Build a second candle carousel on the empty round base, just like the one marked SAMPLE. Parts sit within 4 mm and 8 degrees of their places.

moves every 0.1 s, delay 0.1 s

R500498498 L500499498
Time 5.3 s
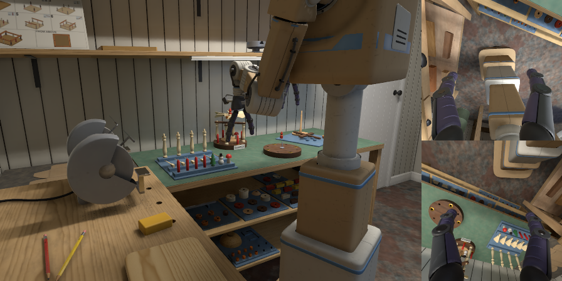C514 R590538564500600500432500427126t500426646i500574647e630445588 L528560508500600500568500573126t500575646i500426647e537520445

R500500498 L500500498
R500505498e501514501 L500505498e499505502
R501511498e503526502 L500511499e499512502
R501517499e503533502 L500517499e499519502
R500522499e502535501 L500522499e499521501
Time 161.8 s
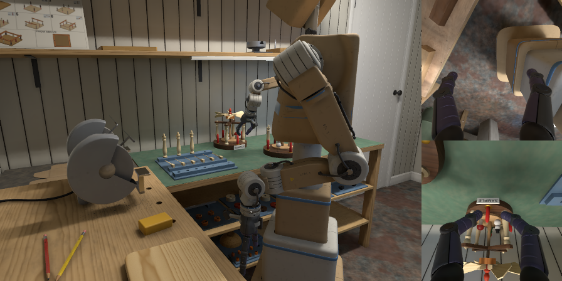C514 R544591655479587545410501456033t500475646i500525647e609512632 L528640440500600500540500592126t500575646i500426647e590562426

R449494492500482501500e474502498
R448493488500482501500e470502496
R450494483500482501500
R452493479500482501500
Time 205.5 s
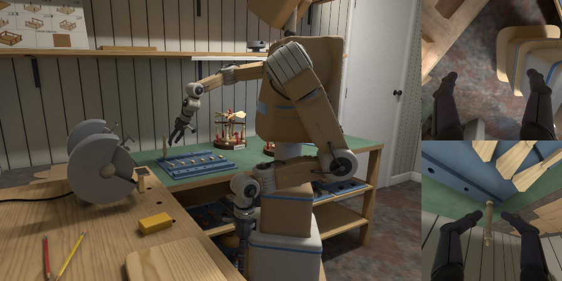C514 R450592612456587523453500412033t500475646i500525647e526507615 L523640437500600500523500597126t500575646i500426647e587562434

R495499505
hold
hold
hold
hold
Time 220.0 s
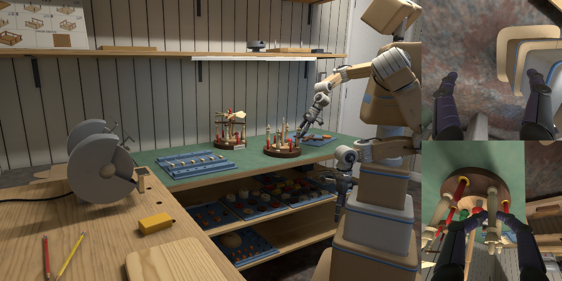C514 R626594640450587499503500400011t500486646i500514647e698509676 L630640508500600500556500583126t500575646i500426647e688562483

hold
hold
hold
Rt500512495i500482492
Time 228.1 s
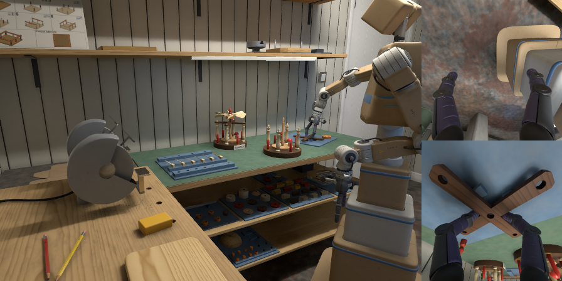C514 R669613718472596498514502401042t500468645i500527646e718514682 L630640508500600500556500583126t500575646i500426647e688562483

Rt500518496i500473490
Rt500518496i500472489
hold
Rt500519495i500470488
Rt500520495i500469487
Ri500468486
Rt500521494i500467485
Rt500521494i500466485
R498504496t500523493i500463483
Rt500524493i500462483
Rt500525492i500461482
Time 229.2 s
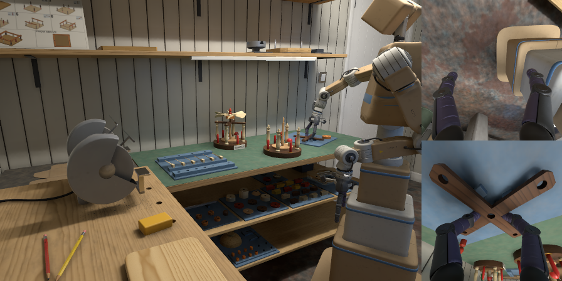C514 R669613717472596498514502401037t500472644i500526646e717514682 L630640508500600500556500583126t500575646i500426647e688562483

Rt500525492i500460481
hold
Rt500526491i500458479
Rt500527490i500458478
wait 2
R498497496
R498491496
R498484497
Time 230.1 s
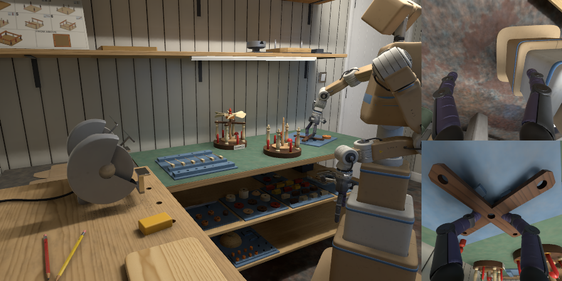C514 R669613717472596497514501401035t500473644i500525646e717513682 L630640508500600500556500583126t500575646i500426647e688562483

R500479498
R502483498
hold
hold
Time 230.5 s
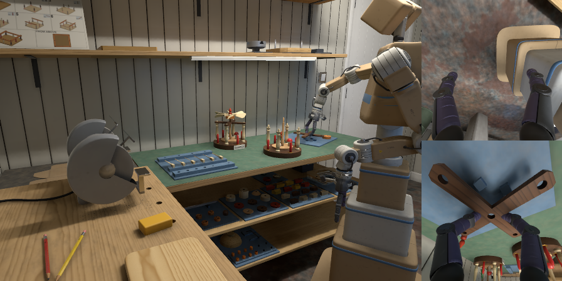C514 R669607717472596496514500401035t500473644i500525646e720509683 L630640508500600500556500583126t500575646i500426647e688562483

hold
R503501499500503500500
R507504499500507500500
R508507500500509500500
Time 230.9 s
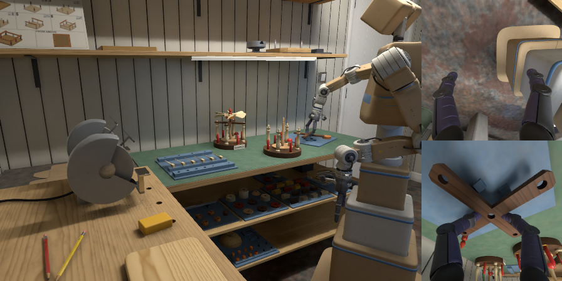C514 R670608717472596497510500400035t500473644i500525646e721510683 L630640508500600500556500583126t500575646i500426647e688562483

R507509500500508501500
R504509499500505501500
R503509498
R500505498
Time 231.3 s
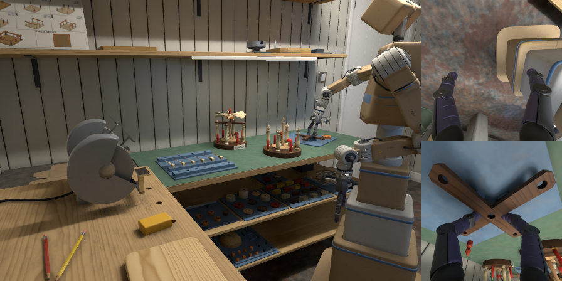C514 R672613717471596499502500400035t500473644i500525646e722513683 L630640508500600500556500583126t500575646i500426647e688562483

hold
R500498499501500500500
hold
hold
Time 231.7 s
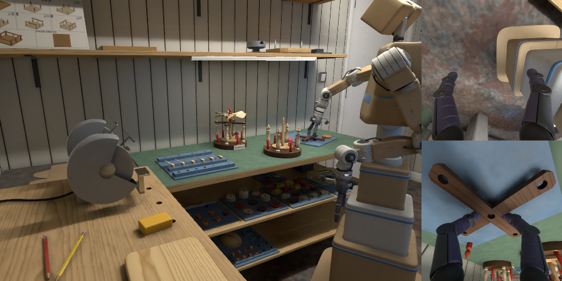C514 R672614717472596500502500400036t500472644i500525646e722513683 L630640508500600500556500583126t500575646i500426647e688562484

Rt500520494i500468486
Rt500507499i500488497
Rt500499500i500501500
Rt500497500i500503500
Rt500496500i500505500
Rt500494501i500508500
Rt500493501i500508500
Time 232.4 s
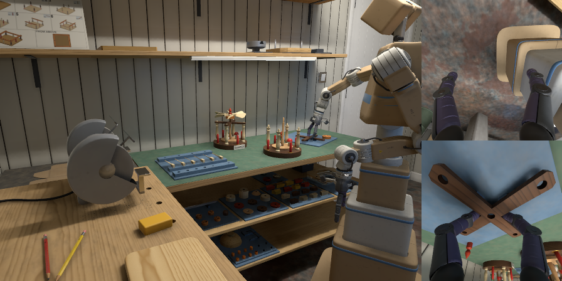C514 R672614717471596500502500400046t500467645i500530646e722513683 L630640508500600500556500583126t500575646i500426647e688562483

Rt500498501i500505500
Ri500501500
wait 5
R500499500t500504500i500495500
R500500500
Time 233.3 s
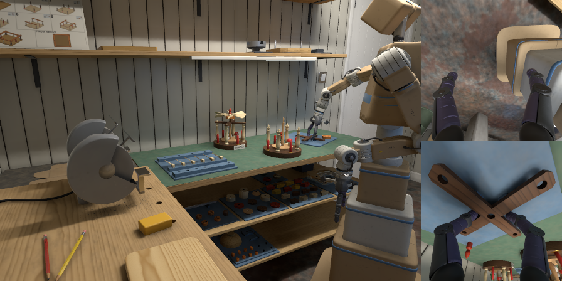C514 R672614717471596500502500400052t500465646i500534646e722513682 L630640508500600500556500583126t500575646i500426647e688562483

Rt500504500
Rt500504500i500495500
Rt500504500i500495500
Rt500504500i500499500
Ri500494499
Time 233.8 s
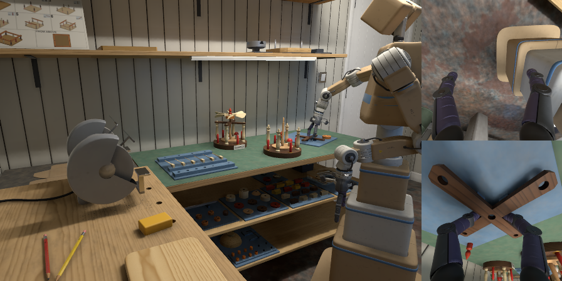C514 R672614718471596500502500400041t500471646i500529647e722513682 L630640508500600500556500583126t500575646i500426647e688562483

Rt500512497i500481495
Rt500519494i500470489
hold
Rt500511497i500483495
Rt500508498i500488497
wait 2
R501491498
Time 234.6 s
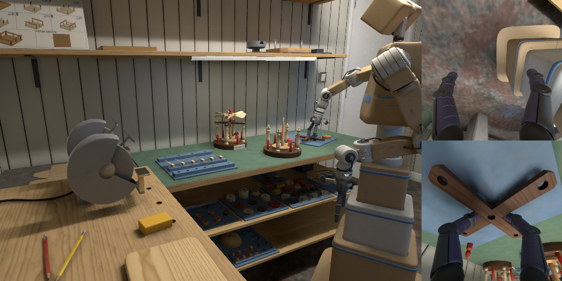C514 R672614718472596500502500400037t500472646i500526647e722513682 L630640508500600500556500583126t500575646i500426647e688562483

R501485498
R500480499
R500480499
R500485498
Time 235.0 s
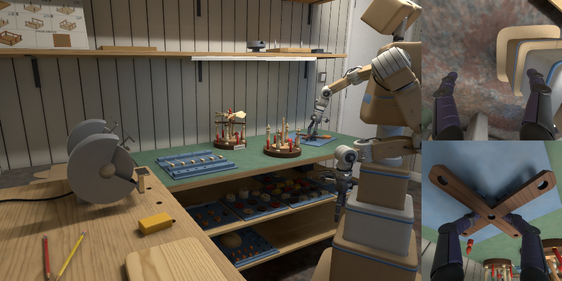C514 R672609718471596500502500400037t500472646i500526647e725509683 L630640508500600500556500583126t500575646i500426647e688562484

R501493498
Rt500511497i500484495
Rt500513496i500481493
Rt500515495i500478492
Rt500518494i500475490
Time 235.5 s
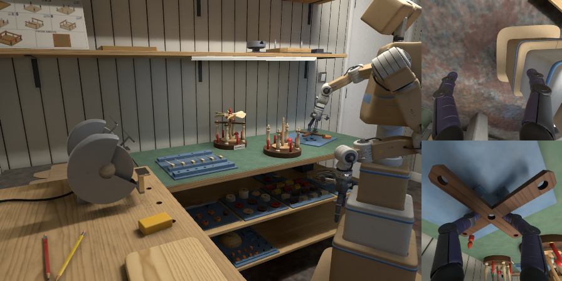C514 R672606717471596500502500400037t500472646i500526646e725508684 L630640508500600500556500583126t500575646i500426647e688562483

R500497498t500521493i500471488
R496492494
R492485489t500520493e500489502
R486475482500499500500
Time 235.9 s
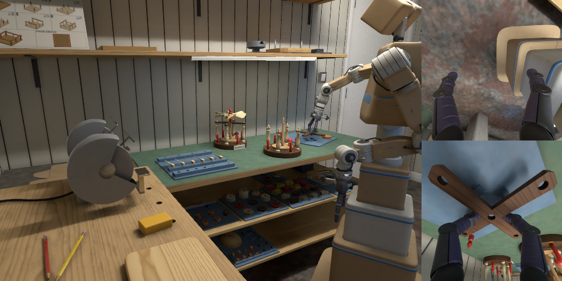C514 R671605716471596500502500400036t500473645i500526646e726506684 L630640508500600500556500583126t500575646i500426647e688562484

R482468476500498500500
R479464472500497500500
R476462469500496499500
R474460467499496499500
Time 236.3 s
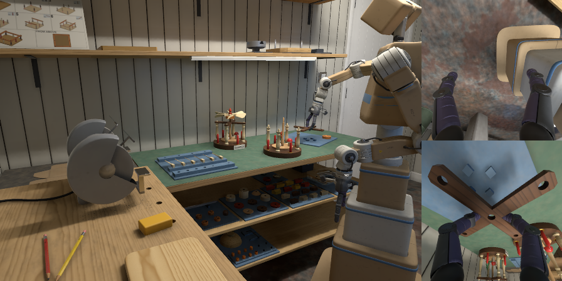C514 R663593707471596499505501400036t500473645i500526646e726499684 L630640508500600500556500583126t500575646i500426647e688562484

R473461467499496500500
R474463467499495500500
R472464465500495500500
R470469464500495499500e474483494
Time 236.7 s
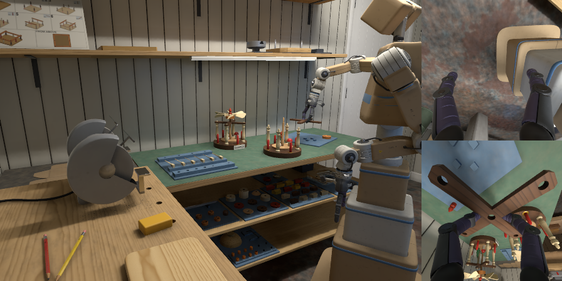C514 R652577694472596497511500401036t500473645i500526646e721492684 L630640508500600500556500583126t500575646i500426647e688562483

R467473462500495499500e470483492
R466479462499495500500e468487490
R465482461499496500500
R464485461500496500500
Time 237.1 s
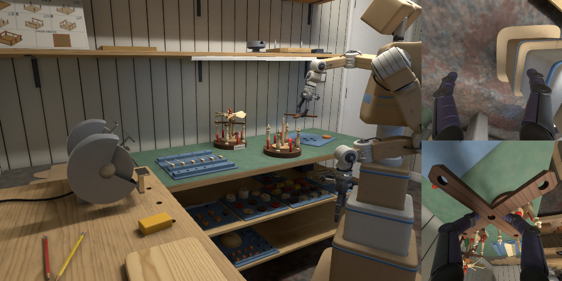C514 R638568679472596495517500402036t500473645i500526646e708486680 L630640508500600500556500583126t500575646i500426647e688562483

R463486462500496500500
R462488462500496500500
R461491463500496500500
R462495465500496500500
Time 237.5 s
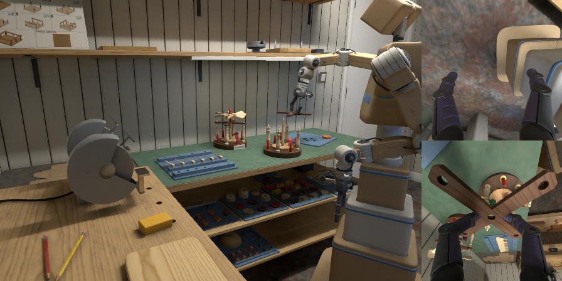C514 R622563664473596494523500403036t500473645i500526646e691484671 L630640508500600500556500583126t500575646i500426647e688562483

R466498469
R473499476500499501500
R481500484t500517494i500475490
R492500492t500519493i500472489
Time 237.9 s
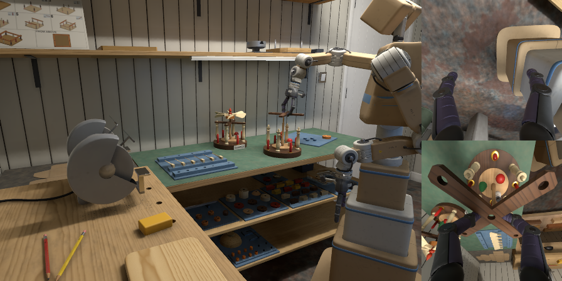C514 R609563653474596493526500403036t500473645i500526646e680485661 L630640508500600500556500583126t500575646i500426647e688562483

Rt500513496i500481494
Rt500508498i500488497
hold
hold
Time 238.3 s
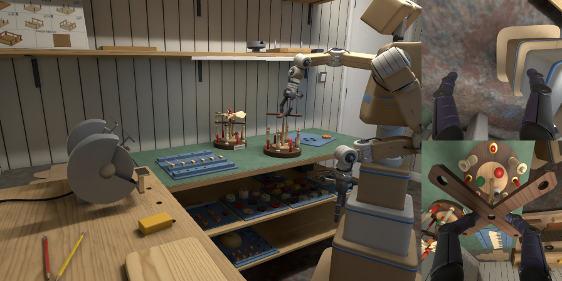C514 R607563651473596493526500403037t500472645i500526646e679485661 L630640508500600500556500583126t500575646i500426647e688562483

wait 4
R501499500
hold
R502499500
hold
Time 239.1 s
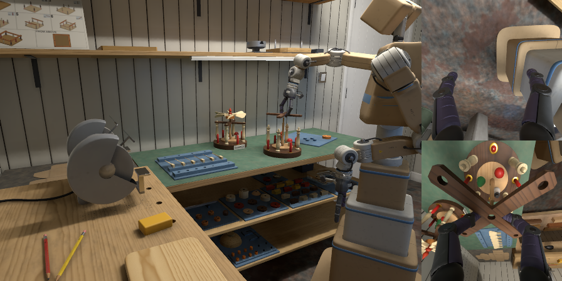C514 R607563652473596493526500403037t500472646i500526646e679485661 L630640508500600500556500583126t500575646i500426647e688562483

hold
R501507499
R501515499
R501520500
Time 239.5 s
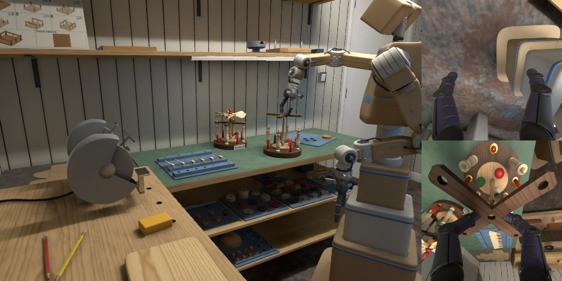C514 R608566652473596493526500403037t500472646i500526646e679487661 L630640508500600500556500583126t500575646i500426647e688562483

R501519500
R501514499
R501507499
R501503499
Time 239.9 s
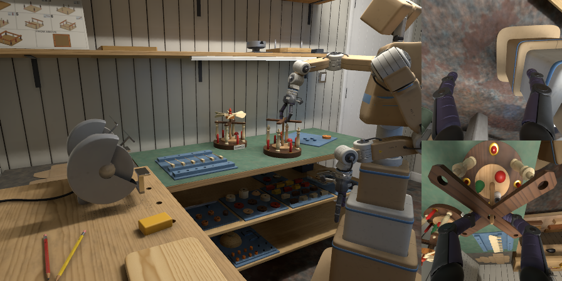C514 R607573652473596493526500403037t500472646i500526646e678491661 L630640508500600500556500583126t500575646i500426647e688562483

R501502499
R501502499
R501502500
R501501500
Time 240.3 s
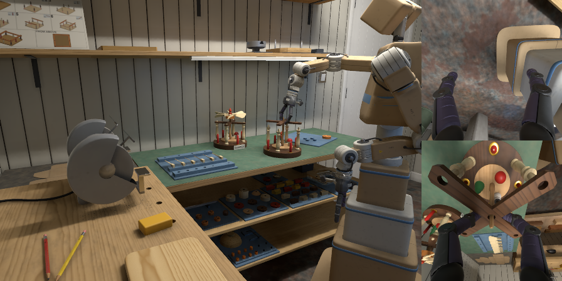C514 R607574652473596493526500403037t500472646i500526646e678492661 L630640508500600500556500583126t500575646i500426647e688562483

hold
hold
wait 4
R501502499
R501505498
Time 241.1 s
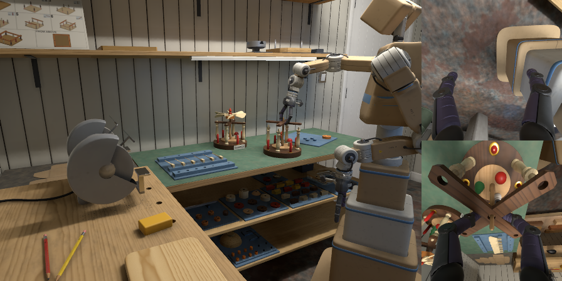C514 R607575652473596493526500403037t500472646i500526646e678493661 L630640508500600500556500583126t500575646i500426647e688562483

R501506498
R501505499
R501504500
R501503500
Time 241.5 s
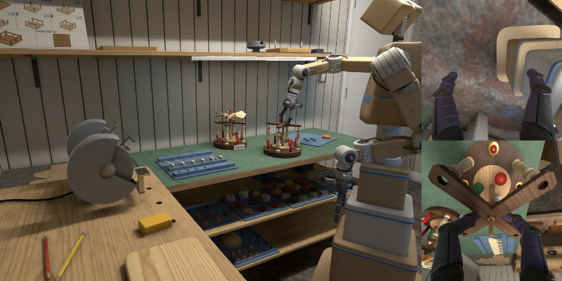C514 R607578652473596493526500403037t500472646i500526646e678494661 L630640508500600500556500583126t500575646i500426647e688562483

R501503499
R501503499
hold
hold
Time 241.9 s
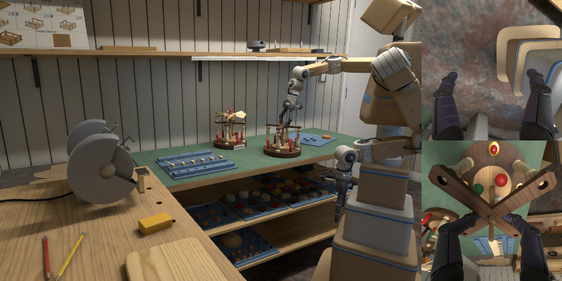C514 R607580652473596493526500403037t500472646i500526646e678495661 L630640508500600500556500583126t500575646i500426647e688562483

hold
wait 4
R502503499
R502507499
R501506499
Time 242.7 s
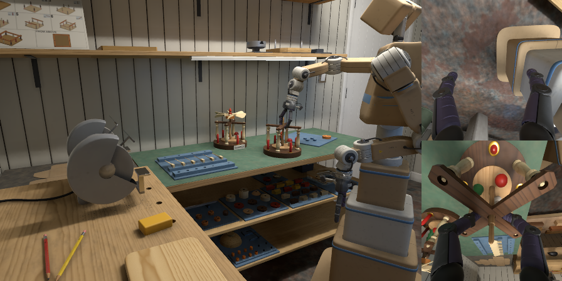C514 R607581651473596493526500403037t500472646i500526646e678496661 L630640508500600500556500583126t500575646i500426647e688562483

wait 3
Rt500504499i500494498
Rt500499500i500499500
Rt500498500i500502500
Rt500496500i500504500
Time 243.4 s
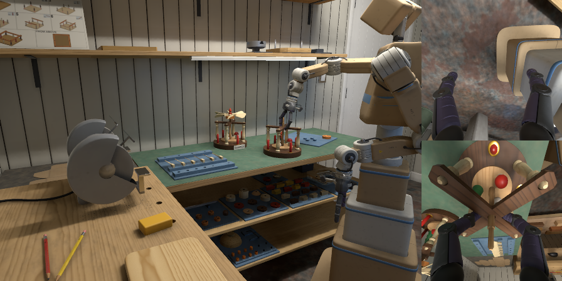C514 R607582651473596493526500403039t500471646i500527646e678497661 L630640508500600500556500583126t500575646i500426647e688562483

Rt500490500i500512500
Rt500484500i500517500
Rt500489500i500513500
Rt500495500i500506500
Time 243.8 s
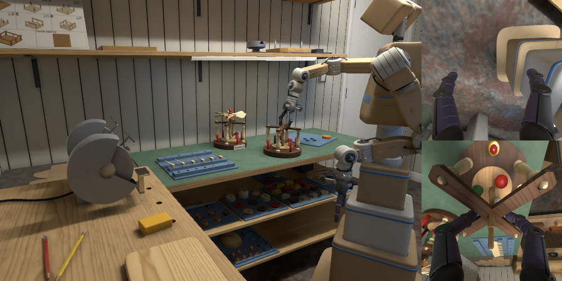C514 R607582651473596493526500403064t500459646i500540647e678497661 L630640508500600500556500583126t500575646i500426647e688562483

hold
hold
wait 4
R502495500e499494501
R504489500
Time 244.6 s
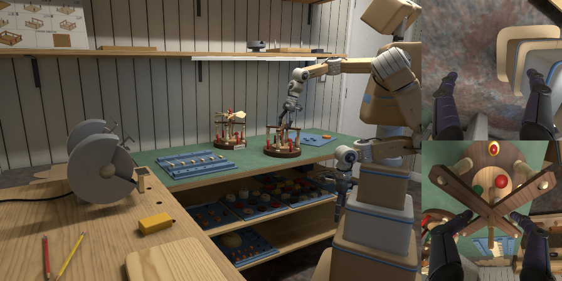C514 R607582652473596493526500403069t500457646i500543647e678496661 L630640508500600500556500583126t500575646i500426647e688562483

R509481502
R517474506500501500500
R529475513500503500500
R541484518500504500500
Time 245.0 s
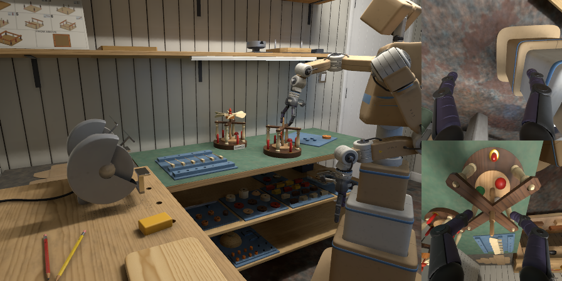C514 R614573654473596494524500403069t500457646i500543647e685490667 L630640508500600500556500583126t500575646i500426647e688562483

R550494521500505500500
R553502523499506500500
R552508523499506500500
R552512523500507500500
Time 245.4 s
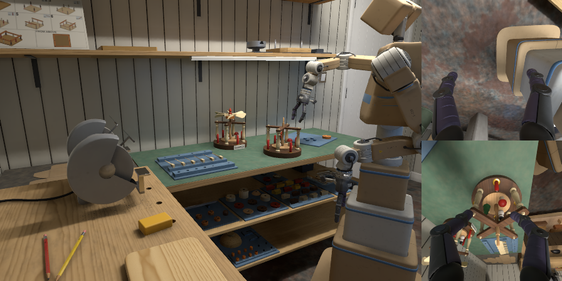C514 R634573663471596496516500401069t500457646i500543647e704491679 L630640508500600500556500583126t500575646i500426647e688562483

R551513523500507500500e549507516
R550513524500507499500e548507512
R549512525499507500500e550507508
R549512527500507500500
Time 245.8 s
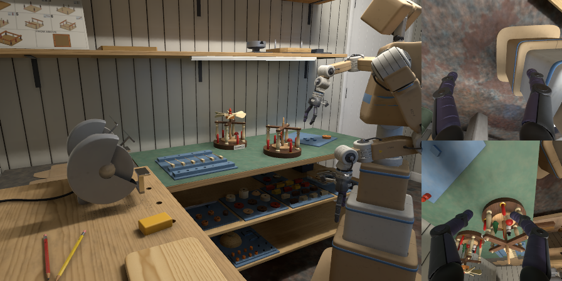C514 R655579674471596498506500400069t500457646i500543647e725494684 L630640508500600500556500583126t500575646i500426647e688562484

R547510530500507500500
R545509532500507500500
R543507533500507500500
R543505536500508500500
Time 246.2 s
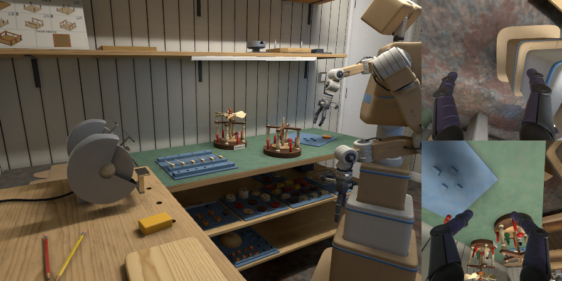C514 R674583687470595501496500400069t500457646i500543647e745497683 L630640508500600500556500583126t500575646i500426647e688562483

R541504538500508500500
R539505540501507500500
R537509542501507500500
R534513541501507500500
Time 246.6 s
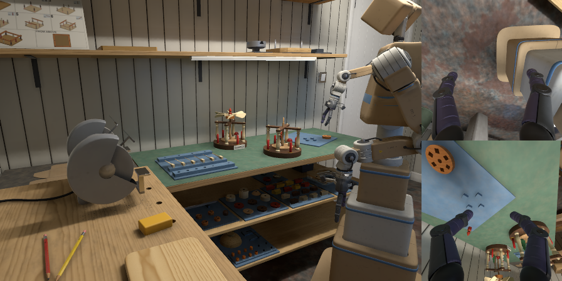C514 R690587704470595504486500401069t500457646i500543647e757500680 L630640508500600500556500583126t500575646i500426647e688562483

R532519539501507500500
R530525538501506500500
R527530535501505500500
R523533532501505500500
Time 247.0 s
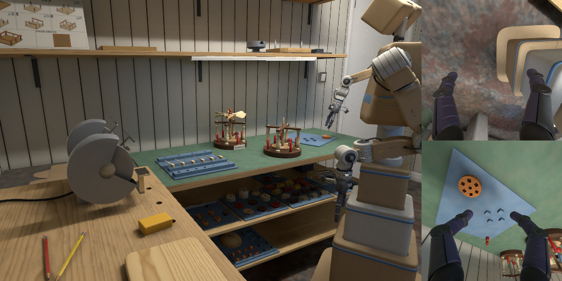C514 R703597720470595506477499403069t500457646i500543647e756502680 L630640508500600500556500583126t500575646i500426647e688562484

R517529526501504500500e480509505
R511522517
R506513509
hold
